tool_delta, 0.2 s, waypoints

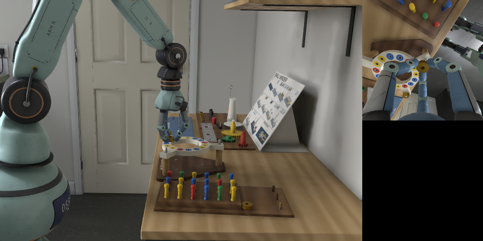R -27 344 1125, 0 100 -1, -100 0 7, 21, tips 0 -18 146, 16 9 146, -17 10 146. Base. Camera 485, 0 25 97, 100 -2 0

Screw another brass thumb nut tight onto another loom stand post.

R498512512500500482485t500512495i485492492m516490491 B500500500
